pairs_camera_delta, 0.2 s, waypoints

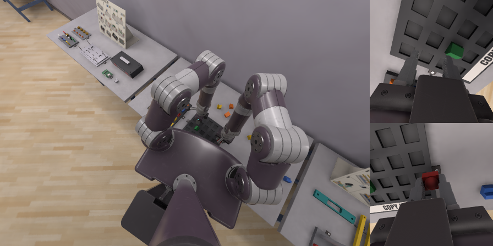R 238 110 817, 1 36 93, 79 58 -23, 29. L 104 -25 882, 0 36 93, -42 85 -33, 48. Base. Camera 885, 0 -36 -93

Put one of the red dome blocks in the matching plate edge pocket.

R: position x=-31 y=-2 z=+4 rotation rx=+0.0 ry=-0.3 rz=+1.1 grip=-12 | L: position x=+0 y=+0 z=+0 rotation rx=+0.0 ry=+0.0 rz=+0.2 | base forward=+0 left=+0 turn_left=+0.0
